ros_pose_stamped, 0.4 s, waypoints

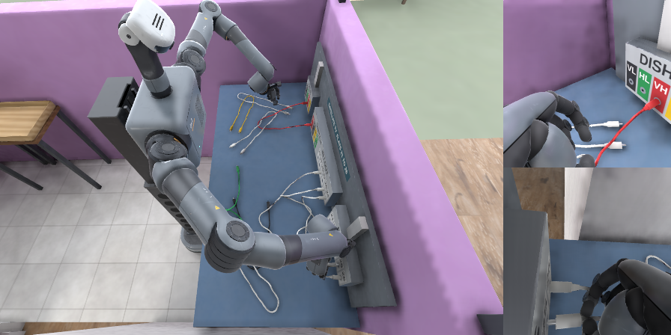R 570 -429 70, 41 11 -91, -45 -84 -31, 0, tips 15 36 108, 24 51 109, 6 45 63, -14 43 57. L 443 374 139, 39 -13 -91, -12 -99 9, 6, tips 17 -31 108, 25 -62 109, 6 -44 75, -13 -41 67. Base. Camera 335 -568 984, -3 53 -85, 100 -1 -4
right_pose: {position: {x: 0.5699, y: -0.4286, z: 0.0701}, orientation: {x: -0.940, y: 0.263, z: -0.185, w: 0.112}}
right_gripper: {position: 0.0000}
right_thumb: {thumb_x: 0.0153, thumb_y: 0.0363, thumb_z: 0.1076}
right_index: {index_x: 0.0243, index_y: 0.0514, index_z: 0.1093}
right_middle: {middle_x: 0.0056, middle_y: 0.0453, middle_z: 0.0632}
right_ring: {ring_x: -0.0135, ring_y: 0.0426, ring_z: 0.0566}
left_pose: {position: {x: 0.4435, y: 0.3735, z: 0.1388}, orientation: {x: 0.977, y: -0.048, z: 0.200, w: 0.055}}
left_gripper: {position: 0.0056}
left_thumb: {thumb_x: 0.0170, thumb_y: -0.0308, thumb_z: 0.1076}
left_index: {index_x: 0.0253, index_y: -0.0622, index_z: 0.1087}
left_middle: {middle_x: 0.0056, middle_y: -0.0436, middle_z: 0.0748}
left_ring: {ring_x: -0.0131, ring_y: -0.0406, ring_z: 0.0671}
base: {forward: 0.0000, left: 0.0000, turn_left: 0.000}

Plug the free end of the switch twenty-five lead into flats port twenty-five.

right_pose: {position: {x: 0.5771, y: -0.4269, z: 0.0707}, orientation: {x: -0.940, y: 0.261, z: -0.187, w: 0.114}}
right_gripper: {position: 0.0001}
right_thumb: {thumb_x: 0.0194, thumb_y: 0.0514, thumb_z: 0.0995}
right_index: {index_x: 0.0233, index_y: 0.0356, index_z: 0.0985}
right_middle: {middle_x: 0.0056, middle_y: 0.0450, middle_z: 0.0639}
right_ring: {ring_x: -0.0134, ring_y: 0.0426, ring_z: 0.0565}
left_pose: {position: {x: 0.4449, y: 0.3745, z: 0.1376}, orientation: {x: 0.977, y: -0.048, z: 0.199, w: 0.055}}
left_thumb: {thumb_x: 0.0172, thumb_y: -0.0303, thumb_z: 0.1077}
left_index: {index_x: 0.0252, index_y: -0.0621, index_z: 0.1088}
left_middle: {middle_x: 0.0056, middle_y: -0.0436, middle_z: 0.0746}
left_ring: {ring_x: -0.0134, ring_y: -0.0407, ring_z: 0.0664}
